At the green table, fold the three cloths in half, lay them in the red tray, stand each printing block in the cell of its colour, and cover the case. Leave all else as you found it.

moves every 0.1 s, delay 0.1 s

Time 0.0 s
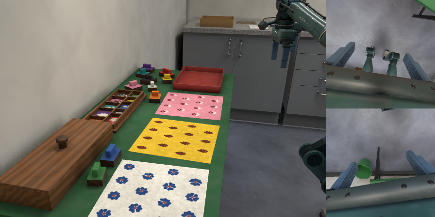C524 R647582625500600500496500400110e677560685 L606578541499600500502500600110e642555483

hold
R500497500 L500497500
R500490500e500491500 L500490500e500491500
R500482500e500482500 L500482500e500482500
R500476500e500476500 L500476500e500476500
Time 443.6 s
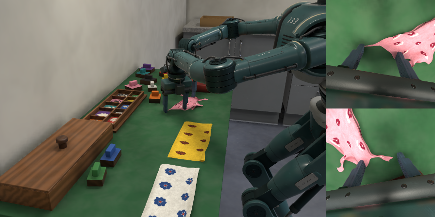C524 R520623575497600494413501549072e577559627 L508624532497600509593500537071e536565457

R501491495503502499500
R504494496505504498500
R503498497505503498500
R500500499
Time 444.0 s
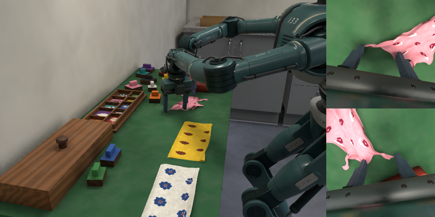C524 R521621574499600498414500552061e575557626 L508624532497600508593500536071e536565458

hold
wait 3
R499502499
R498503498
hold
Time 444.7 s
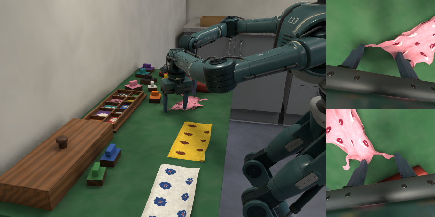C524 R521620573499600500415499552061e575557625 L508624532497600508593500536071e536565457

R499501499
hold
hold
R500501499500501500503 L501515491
R501502499499502500496 L500513493
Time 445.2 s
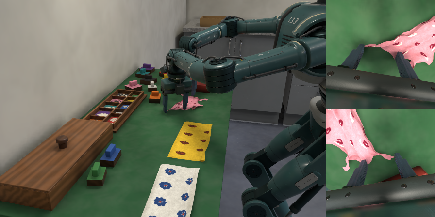C524 R521621573499600500415499552061e575557625 L508624532497600508593500536071e536565457

R502503500500503499500 L499509496496500500500
R502504500500503499491 L499506498
R501505500500503500500 L499503499497500499500
R500505500500503500500 L499500500
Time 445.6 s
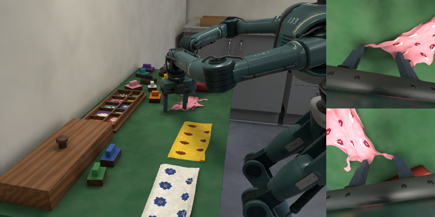C524 R522621573500600500417500555055e575558625 L508624532497600506593500536071e536565459

R500507500 L499496501497500499500
R500509499 L500493501497500499497
R501510500 L501493501497501499500
R501512500 L500495500497501499500
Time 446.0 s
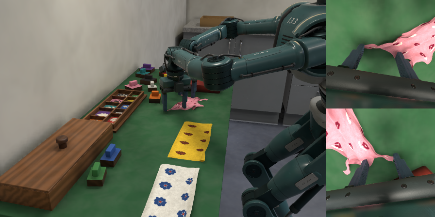C524 R522624573500600500418500558055e575559625 L507622532499600503593500536069e535564461

L499498500
hold
hold
L499501500500500500505
